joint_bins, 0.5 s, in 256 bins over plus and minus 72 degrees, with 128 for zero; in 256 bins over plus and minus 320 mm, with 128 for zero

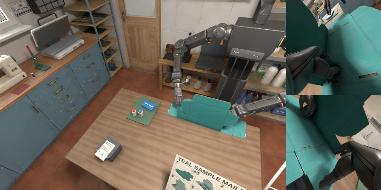R joints 7 62 -32 98 74 -28 -21, 467 -315 919, 12 9 -99, 83 54 15, 81, tips 13 -10 103, 18 89 104, 3 90 105, -11 90 102, -24 88 86. L joints 62 21 -105 74 75 -20 -6, 501 -12 864, 1 -6 -100, -45 89 -6, 0, tips 15 -36 102, 14 -45 104, 4 -44 104, -10 -42 101, -21 -43 91. Torso joints 874. Base. Camera 1258 -70 1832, -55 -43 -71, -53 84 -9

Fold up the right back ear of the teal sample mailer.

129 129 128 123 139 127 116 255 128 128 128 128 128 128 128 128 128 128 128 128 128 128 128 128 128 128 128 128 128 128 0 128 128 128 128 128 128 128 128 128 128 128 128 128 128 128 128 128 128 128
